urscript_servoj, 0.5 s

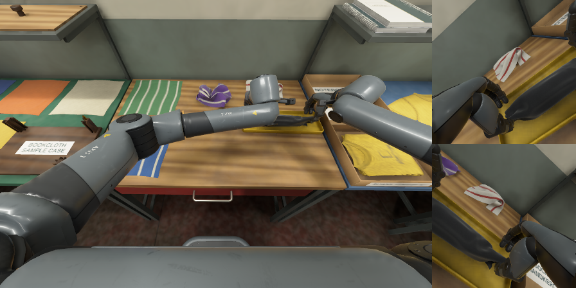R joints 25 82 -38 108 54 -48 44, 599 -385 826, 1 0 -100, 100 -2 1, 33, tips 16 22 123, 26 71 125, 6 71 124, -13 40 67. L joints 68 10 -70 78 30 -81 80, 606 -153 829, 1 0 -100, -100 3 -1, 33, tips 17 -22 123, 26 -71 124, 6 -72 124, -13 -40 66. Torso joints 561. Base. Head 0 55. Camera 122 0 1305, 57 0 -82, 0 -100 0
servoj([0.4279, 1.4235, -0.6601, 1.8913, 0.9438, -0.8458, 0.7621]) # right
rq_move(169) # right
set_thumb([0.016, 0.022, 0.123]) # right
set_index([0.026, 0.071, 0.125]) # right
set_middle([0.006, 0.071, 0.124]) # right
set_ring([-0.013, 0.040, 0.067]) # right
servoj([1.1867, 0.1694, -1.2301, 1.3584, 0.5195, -1.4105, 1.3954]) # left
rq_move(167) # left
set_thumb([0.017, -0.022, 0.123]) # left
set_index([0.026, -0.071, 0.124]) # left
set_middle([0.006, -0.072, 0.124]) # left
set_ring([-0.013, -0.040, 0.066]) # left
set_torso([0.561])
set_base([0.000, 0.000, 0.0000])
set_head([-0.0009, 0.9592])

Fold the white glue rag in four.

servoj([0.6054, 1.3935, -0.6618, 1.8451, 1.1755, -1.0169, 0.5373]) # right
rq_move(164) # right
set_thumb([0.017, 0.022, 0.123]) # right
set_index([0.026, 0.072, 0.125]) # right
set_middle([0.006, 0.072, 0.124]) # right
set_ring([-0.013, 0.041, 0.067]) # right
servoj([1.2419, 0.2641, -1.1423, 1.4223, 0.7005, -1.3936, 1.1553]) # left
rq_move(162) # left
set_thumb([0.017, -0.021, 0.123]) # left
set_index([0.026, -0.072, 0.124]) # left
set_middle([0.006, -0.073, 0.124]) # left
set_base([0.000, 0.000, 0.0001])
